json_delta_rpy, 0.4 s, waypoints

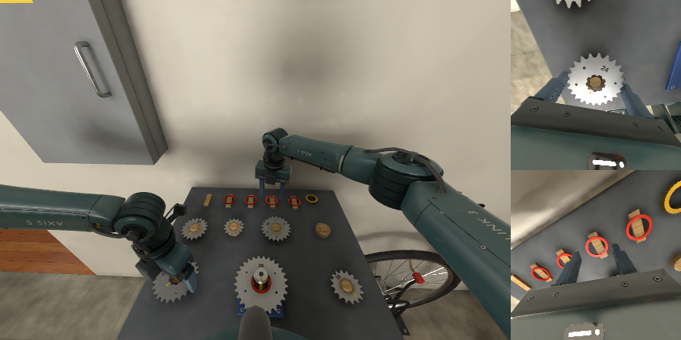R 585 -58 45, 1 0 -100, -29 -96 0, 57. L 312 187 39, -1 -1 -100, -42 -91 1, 96. Base. Head 0 35. Camera 117 0 481, 81 0 -58, 0 -100 0

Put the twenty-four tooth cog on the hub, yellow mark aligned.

{"right": {"position": {"x": -0.1, "y": -0.1, "z": 0.2}}, "left": {"position": {"x": -3.3, "y": -43.8, "z": 52.0}, "rotation": {"roll": 0.4, "pitch": -0.2, "yaw": 12.5}, "grip": 0.75}, "base": {"forward": -0.1, "left": 0.2, "turn_left": 0.0}, "head": {"pan": -0.1, "tilt": 0.0}}
